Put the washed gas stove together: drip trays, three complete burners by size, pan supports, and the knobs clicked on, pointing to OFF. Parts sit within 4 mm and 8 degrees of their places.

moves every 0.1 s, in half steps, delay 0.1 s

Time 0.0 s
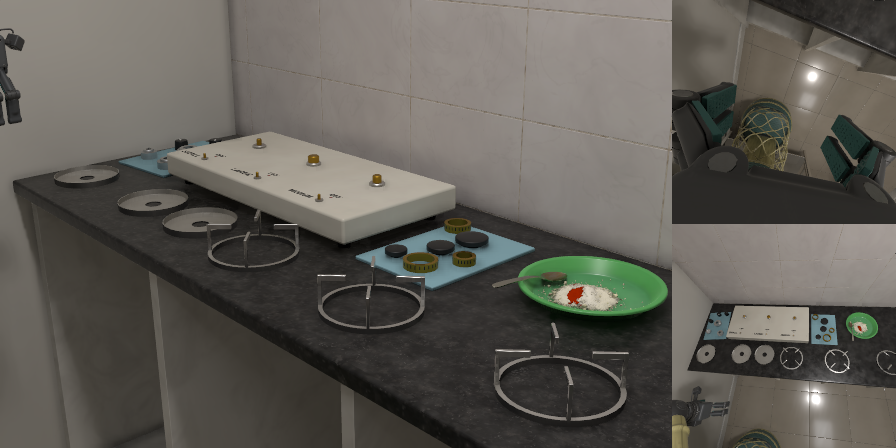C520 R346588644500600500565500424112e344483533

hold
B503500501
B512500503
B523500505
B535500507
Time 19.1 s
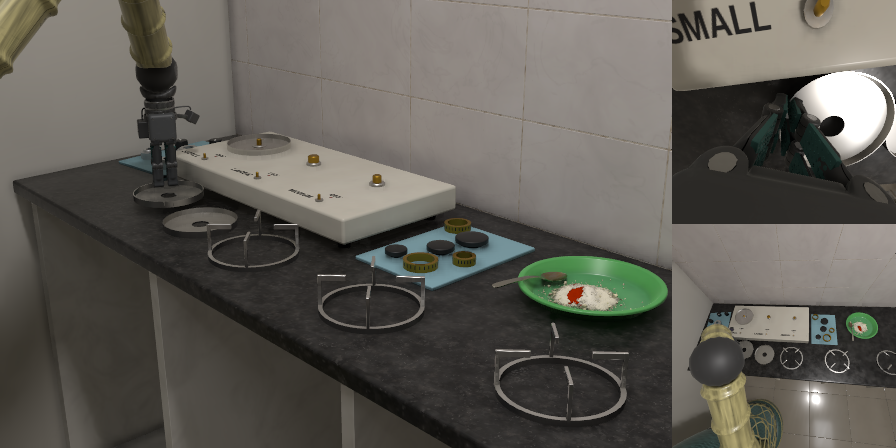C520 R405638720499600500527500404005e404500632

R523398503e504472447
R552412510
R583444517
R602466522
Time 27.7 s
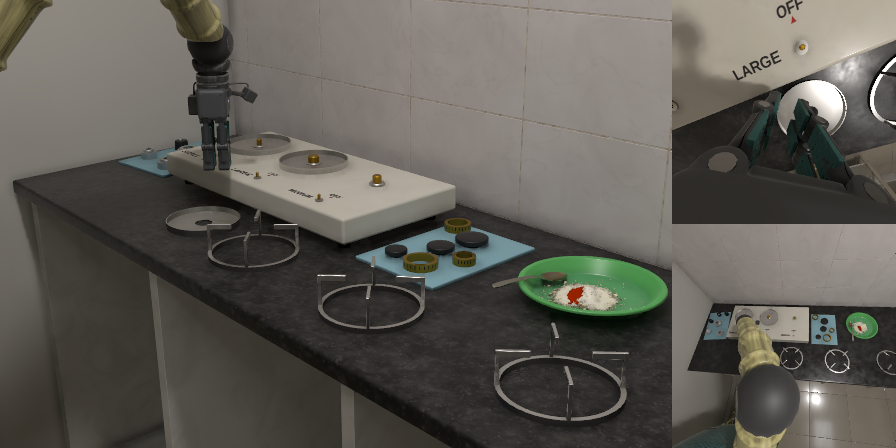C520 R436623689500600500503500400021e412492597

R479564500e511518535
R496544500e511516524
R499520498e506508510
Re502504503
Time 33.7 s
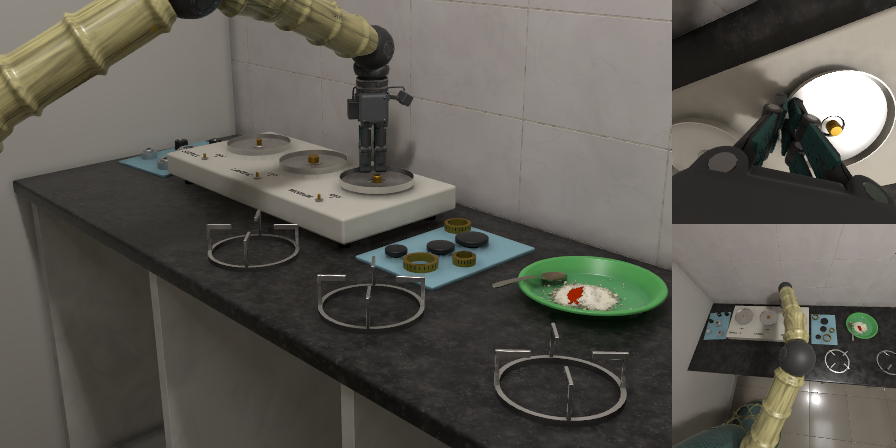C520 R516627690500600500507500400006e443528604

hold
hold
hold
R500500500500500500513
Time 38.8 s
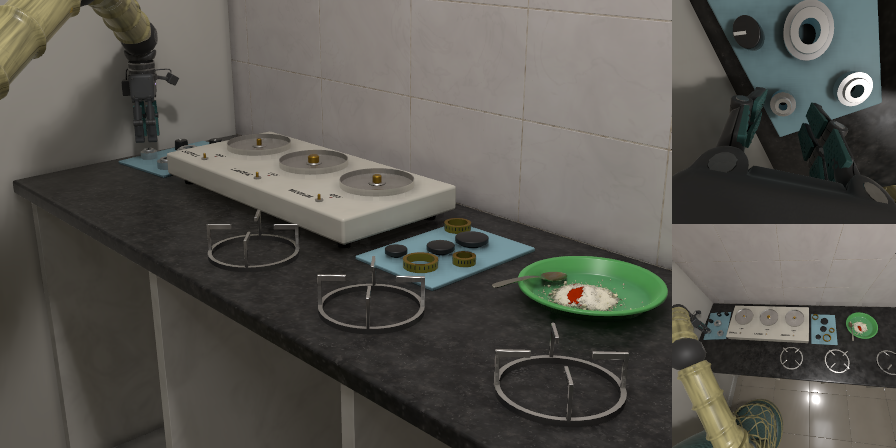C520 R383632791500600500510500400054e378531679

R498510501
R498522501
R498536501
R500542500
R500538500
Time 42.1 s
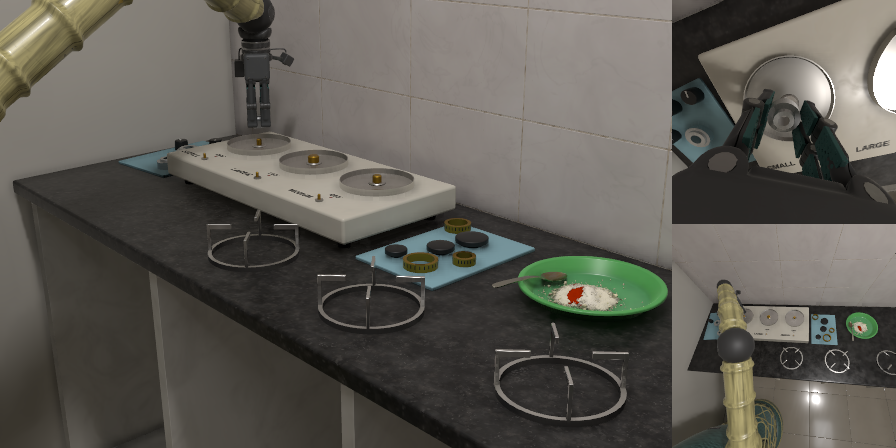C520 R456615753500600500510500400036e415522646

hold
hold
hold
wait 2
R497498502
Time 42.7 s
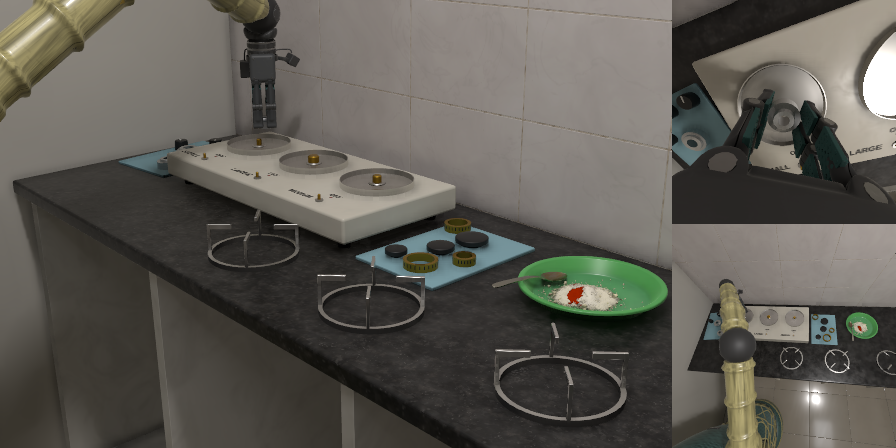C520 R458615751500600500509500400036e416522645

hold
hold
hold
R491504496
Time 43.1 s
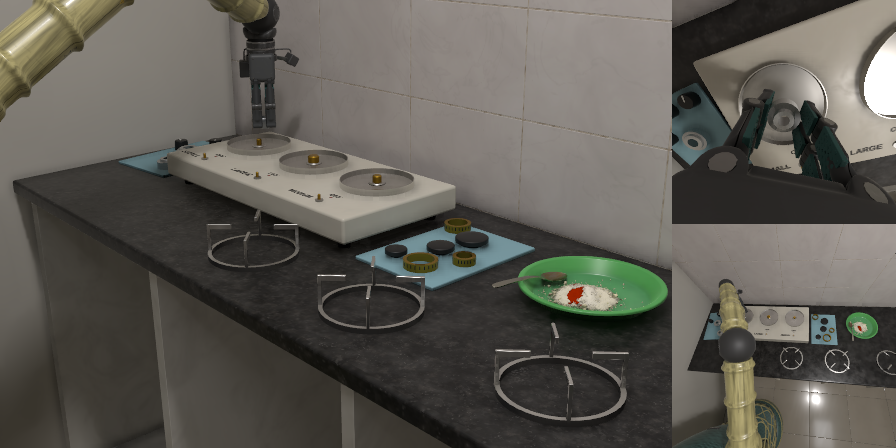C520 R458615752500600500509500400036e416522645

R483510494
R483516494
R486520496
R493524499
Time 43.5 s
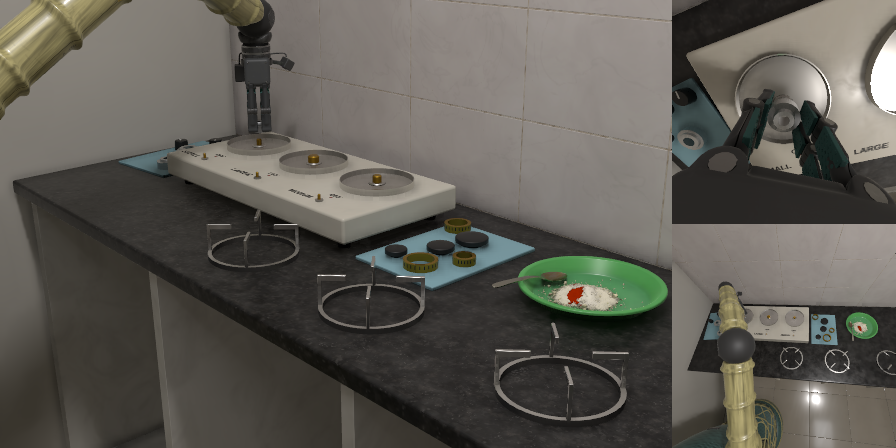C520 R455618751500600500509500400036e415521645

R498522501
R500518500
R500518500
R497518499
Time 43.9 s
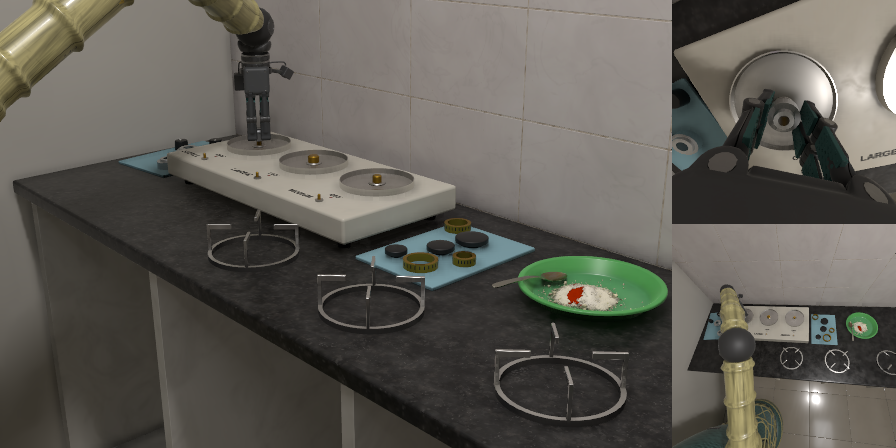C520 R454623751500600500509500400036e416522645

R498514501
R500506500
hold
hold
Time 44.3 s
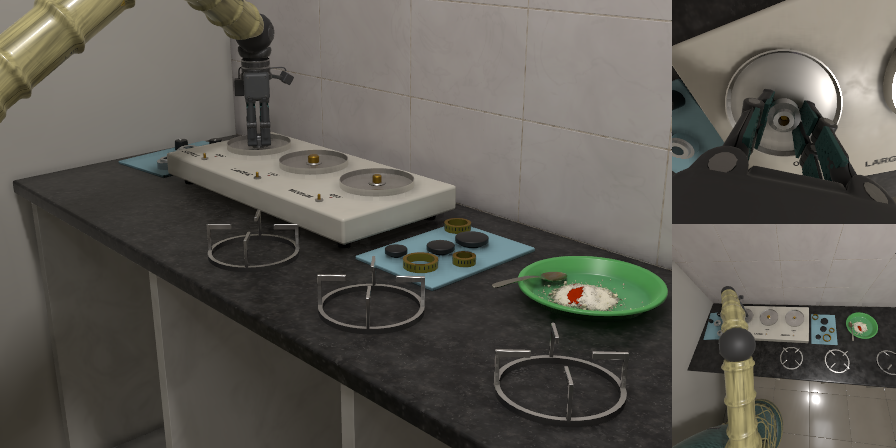C520 R454625751500600499510499400036e416523646

hold
R498500501500500500515
hold
hold
hold
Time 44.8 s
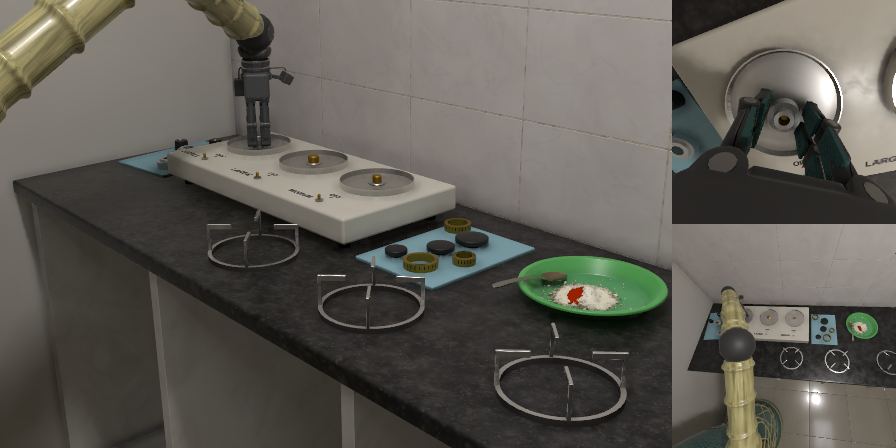C520 R454625751500600500509500400051e416523646

R500496500
R500482500
R497462502500500500523e497488490
R479446516502506499500e486482499
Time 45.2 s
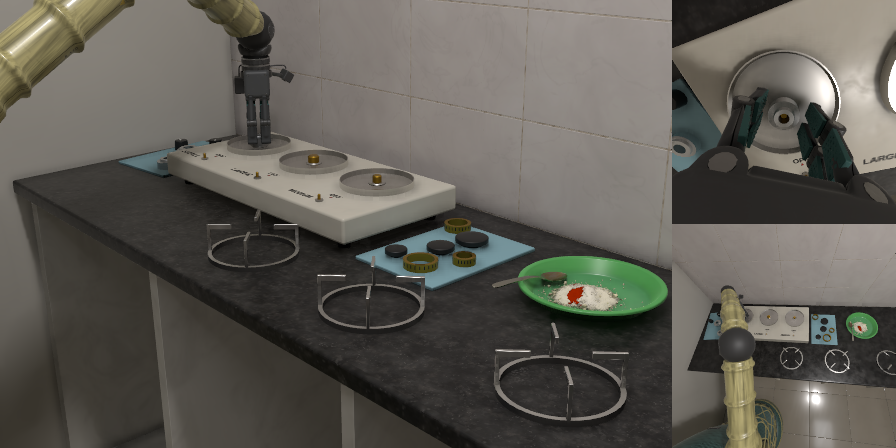C520 R454623751500600500509500400052e416523646

R459442533500512500500
R440458552500516500500
R426482565500520500500
R421506568500522500500e449512556
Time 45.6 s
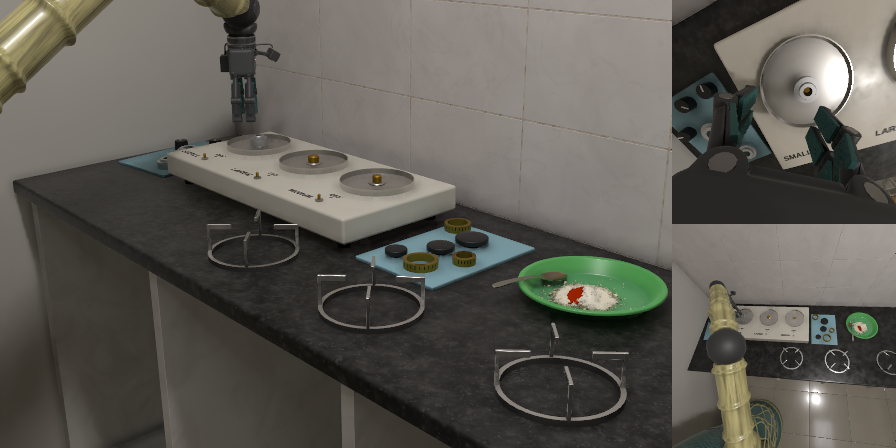C520 R444613759500600500500500400075e410519649

R423518567500522500500e452520557
R425524566500522500500e453526559
R422532565500522500500e453530559
R425540563500520500500e454536556
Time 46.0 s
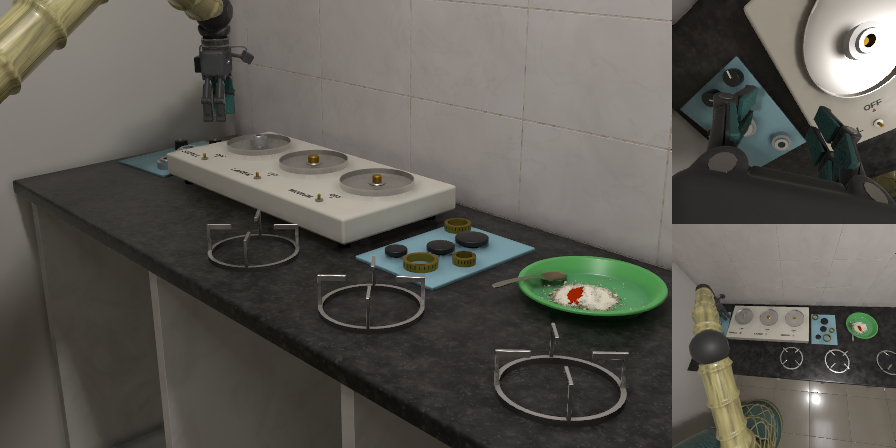C520 R428617774500600500483500401075e399523662

R429546561500520500500e455542555
R432552559500520500500e457548554
R435552555502518499500e460546550
R449542543502514499500
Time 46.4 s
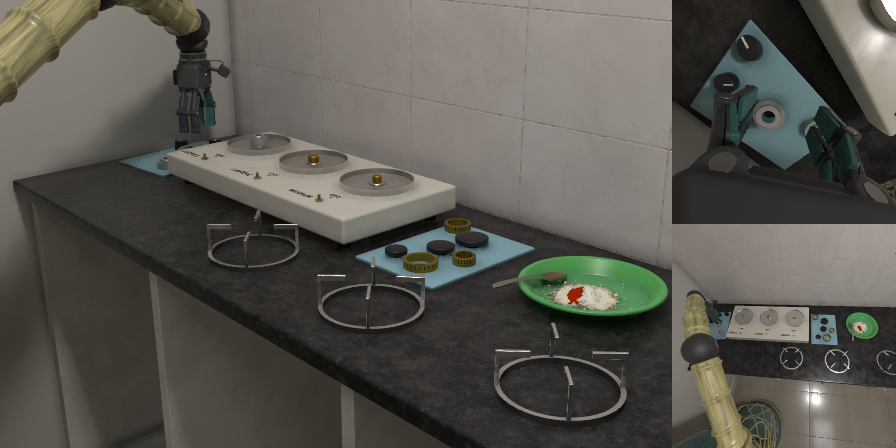C520 R413627787500600499469499405075e389532674

R466526529502510499500
R485512513
hold
hold
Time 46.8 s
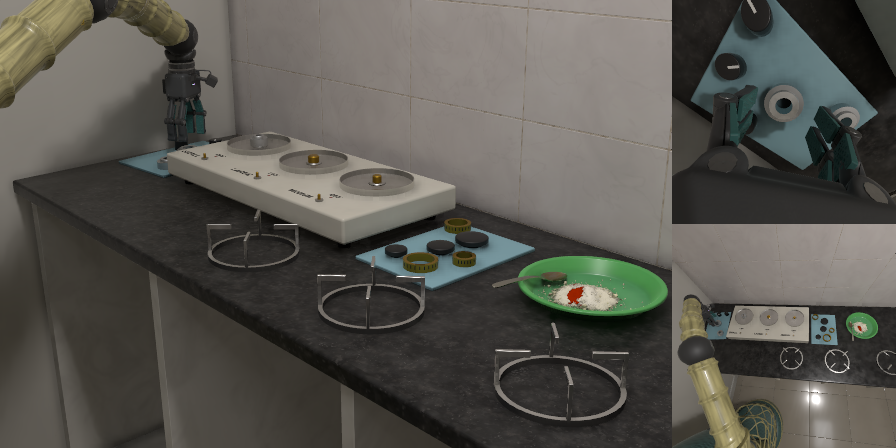C520 R407632793501600500463500407075e383538680

hold
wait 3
R502498499
hold
hold
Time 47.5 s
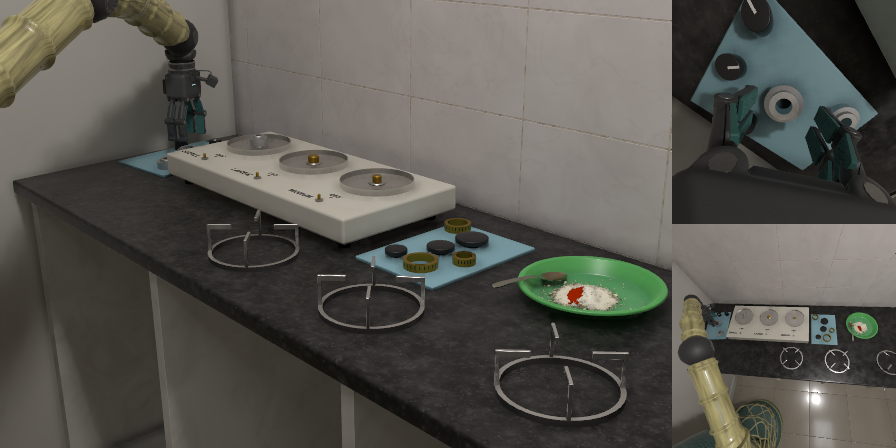C520 R407632792500600500463500407075e384538680

hold
R500512500
R500524500
R500536500
R500538500
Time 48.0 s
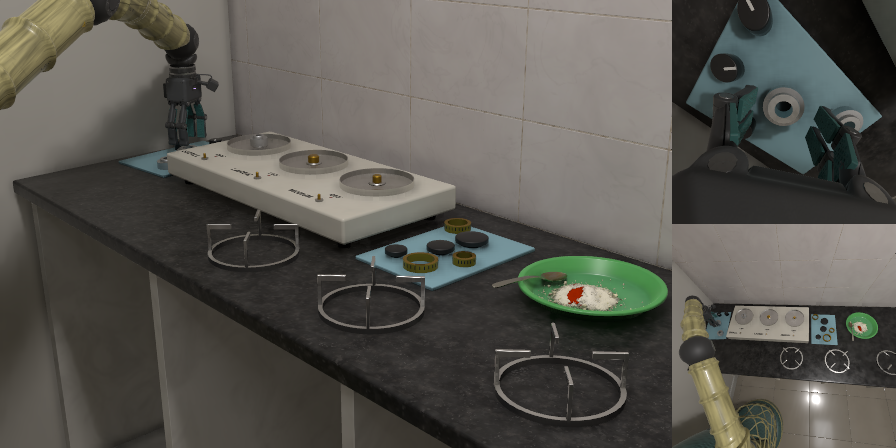C520 R407636792500600500463500407075e384539681

R500536500
R500528500
R500516500
R498504501
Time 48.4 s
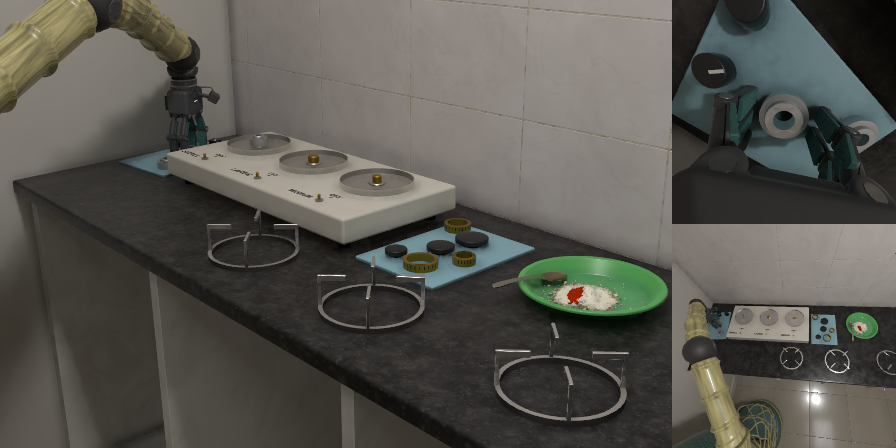C520 R407643792500600500463500407075e384543682

hold
hold
R500500500500500500475
hold
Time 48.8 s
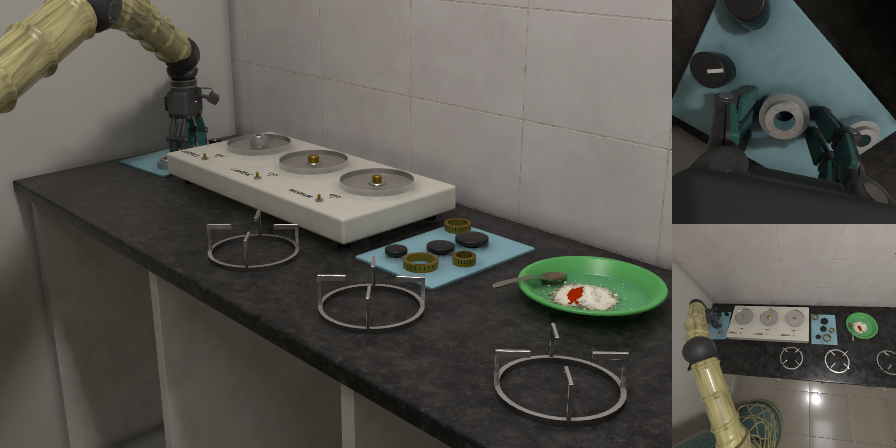C520 R407643793501600500463500407075e384543682

hold
hold
R500496500
R502478499
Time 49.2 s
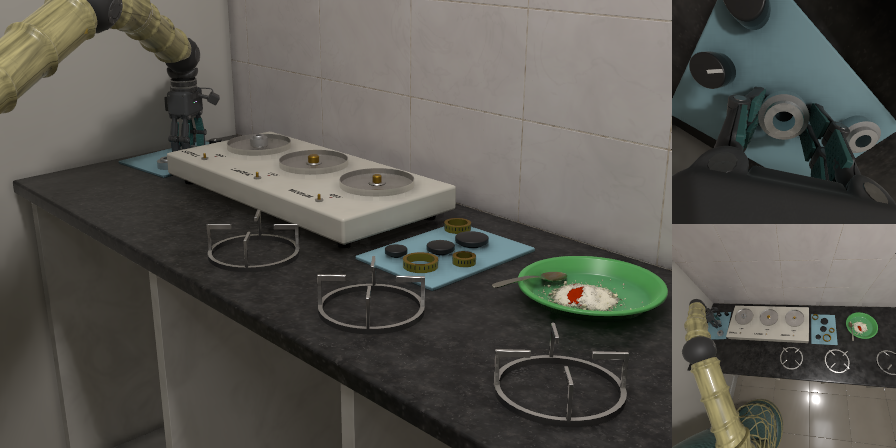C520 R407643793500600500463500407057e384543682

R504456495
R521436476
R543424457e530444455
R560424443
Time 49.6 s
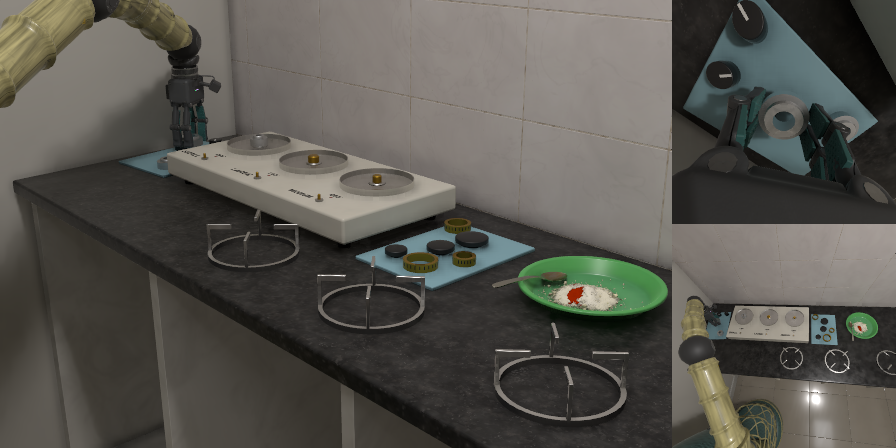C520 R410633790501600500463500407057e384538680

R567434436499498503500
R571444434
R572452432500498500500
R574460428e543458441
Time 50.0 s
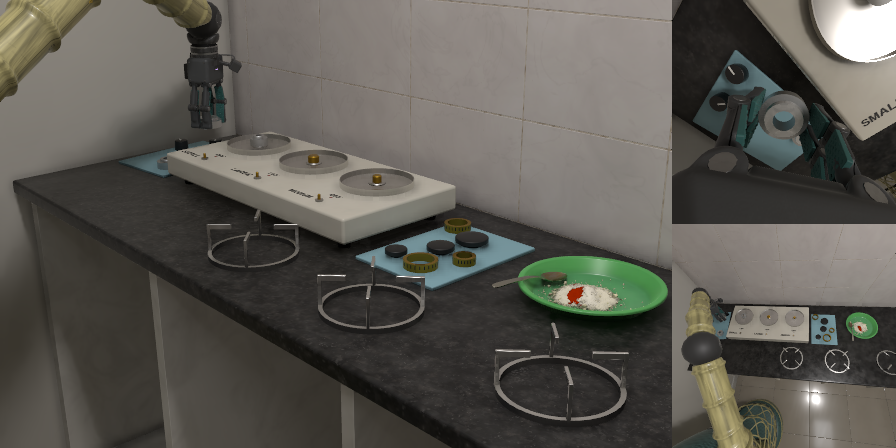C520 R425620776500600500464500407057e393525667

R578464426499498498500e544464440
R578474426e544472443
R578482426498498501500
R579490425
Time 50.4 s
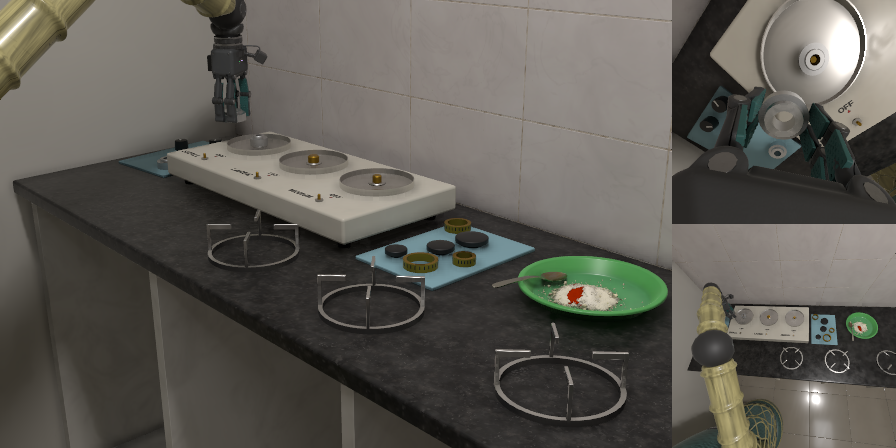C520 R441613760500600500466500406057e402517654

R583496423
R580504422499498498500e545490445
R578504423
R578504423500498500500
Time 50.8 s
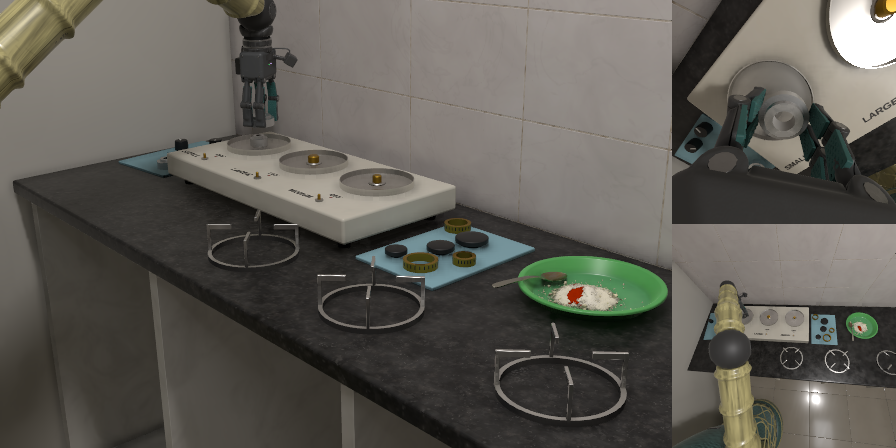C520 R458613743500600500467500406057e411514641

R581504424
R581506424500498500500e543506446
R579506425e543508446
R578506423e539508448
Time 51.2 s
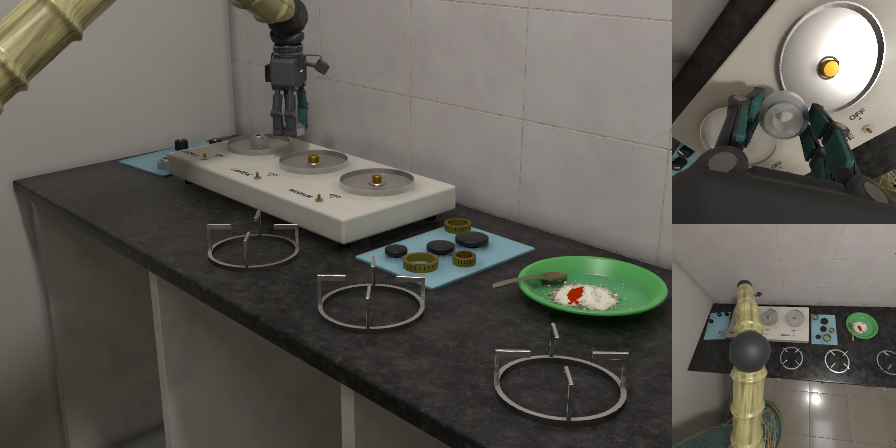C520 R476615726500600500468500405057e420514629

R576504427499498498500e535508452
R560504443
R540502461
R518500483
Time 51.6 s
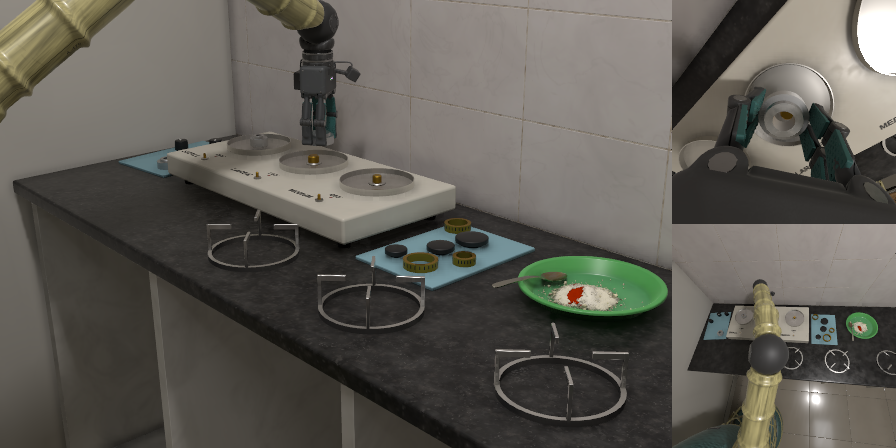C520 R490616712500600500469500405057e428516619

R504496495
hold
hold
hold
hold
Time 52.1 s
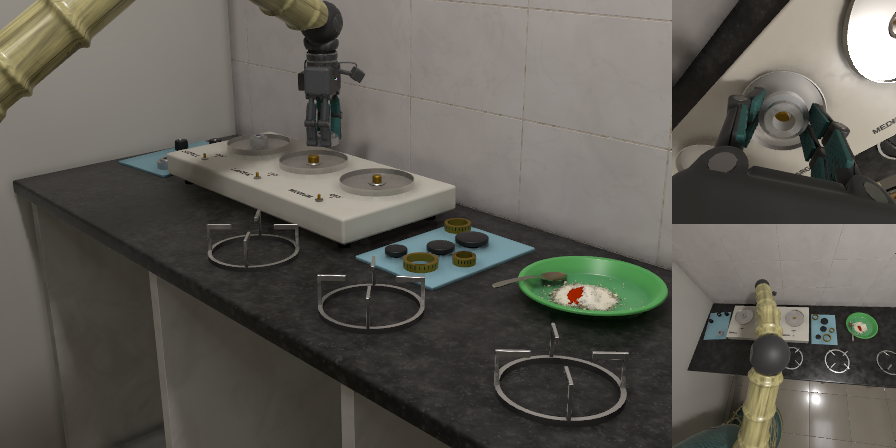C520 R492616711501600500469500405057e429516618

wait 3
R485502502
R471508505
R469514506
R475522505
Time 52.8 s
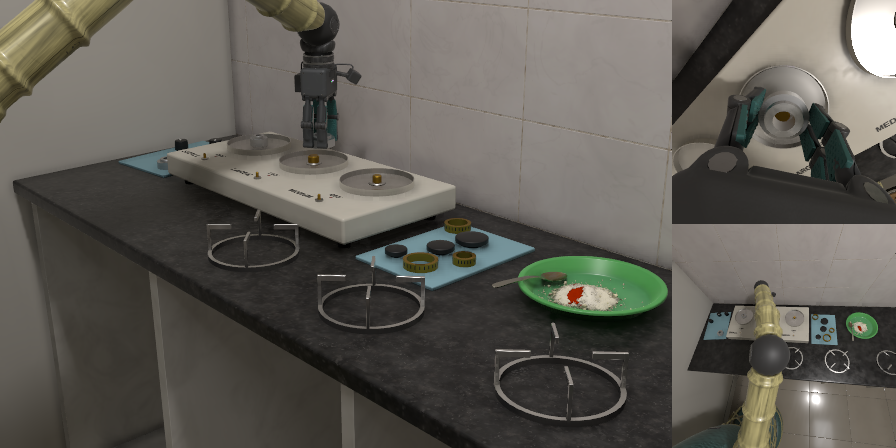C520 R489617711501600500469500405057e428515618

R488524502
R496522500
R499518498
R497516499
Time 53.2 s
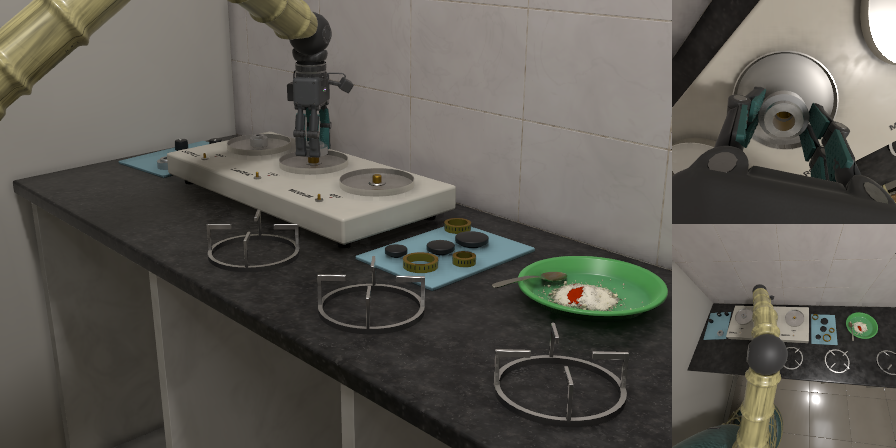C520 R486622712500600500469500405057e427515619

R498516501
R500514500e509510500
R500508500
hold
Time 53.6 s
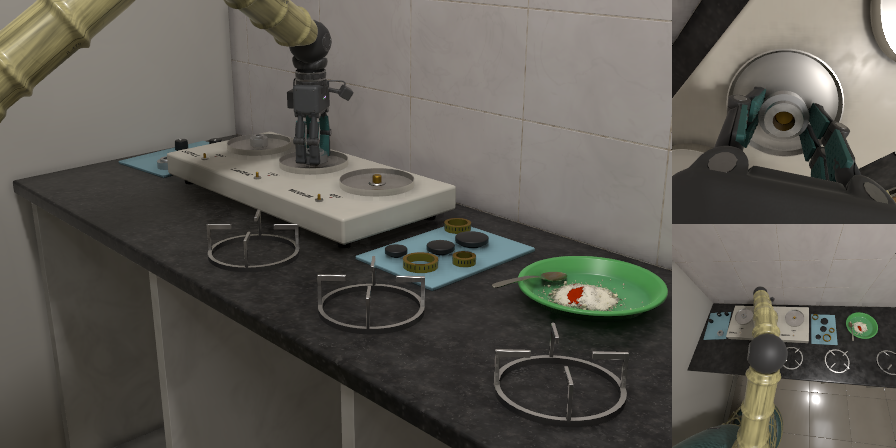C520 R486626712501600500469500405057e428516620

hold
R498500501500500500515
hold
hold
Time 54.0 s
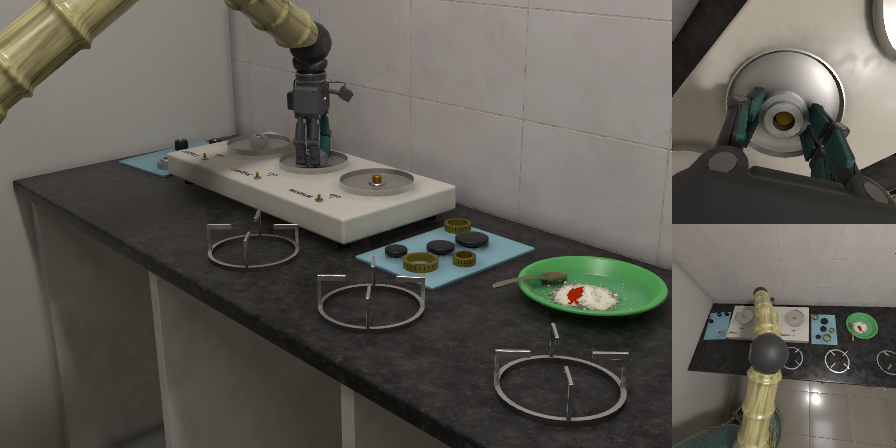C520 R486626712500600500469500405058e429517619

hold
R499488498
R500468500
R505450485500504500500
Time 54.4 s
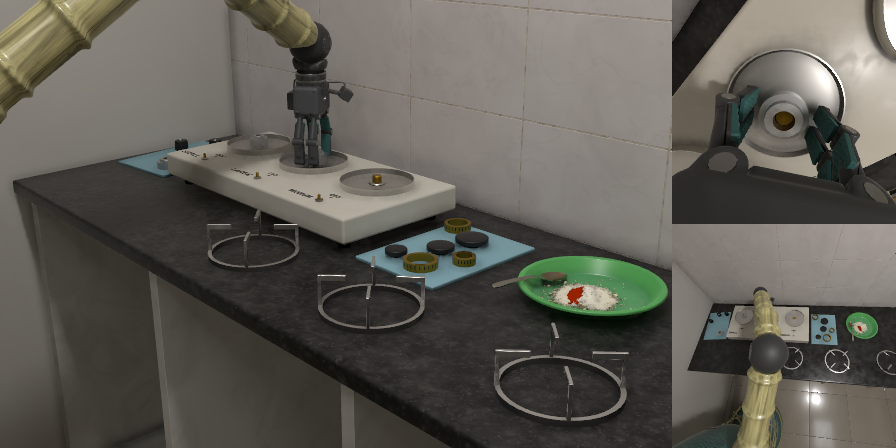C520 R486626712500600500469500405072e428516619

R517442461500512500500
R529450430500520500500
R539470411500528500500e505474435
R543490402498532501500e510482432
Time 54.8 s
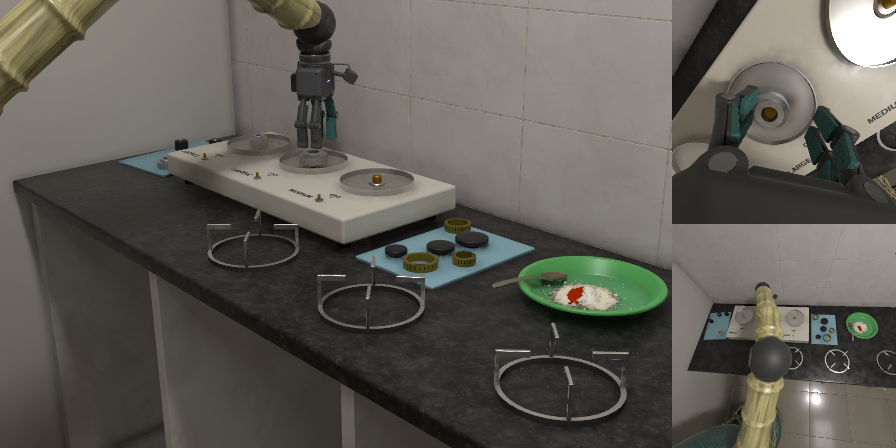C520 R489615704501600500461500408072e426510612

R546500398498532501500
R544504399500530500500
R542504400500530500500
R544504399500532500500e507492443
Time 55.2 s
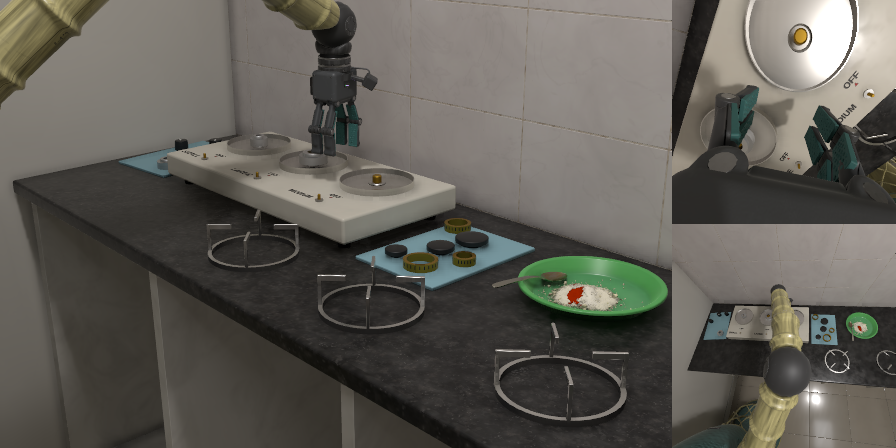C520 R499614682500600500441500419072e428507598

R545506401498532501500e508496445
R544508399497532499500e505498449
R543506402497530499500
R542506400500530500500
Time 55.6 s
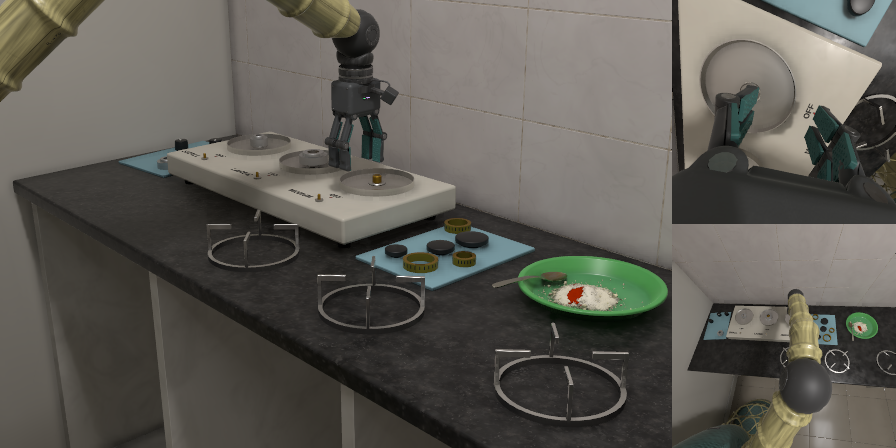C520 R508616660500600500423500436072e429505586

R544508399500532500500
R544512399499532498500e508504457
R543516402497530499500e510508457
R542524405498530501500e513514463
